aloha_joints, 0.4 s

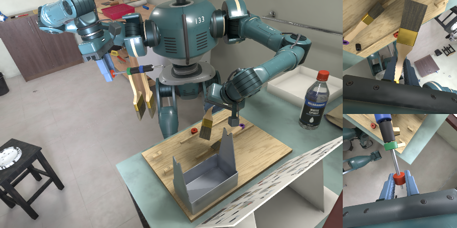R joints 138 54 -112 101 -57 96 -33, 417 -254 1115, 5 13 -99, 98 -21 2, 23. L joints 84 25 -81 75 -54 99 -137, 430 48 952, -56 -37 -74, -5 -88 47, 18. Torso joints 330. Base. Camera 1069 -49 1433, -79 -5 -61, 4 99 -13
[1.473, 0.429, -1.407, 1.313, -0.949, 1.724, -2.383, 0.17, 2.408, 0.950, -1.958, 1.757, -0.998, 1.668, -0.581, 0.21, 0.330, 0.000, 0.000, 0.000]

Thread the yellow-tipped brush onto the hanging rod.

[1.480, 0.436, -1.383, 1.225, -0.775, 1.701, -2.195, 0.00, 2.408, 0.952, -1.958, 1.758, -0.997, 1.666, -0.582, 0.00, 0.331, 0.000, 0.000, 0.000]
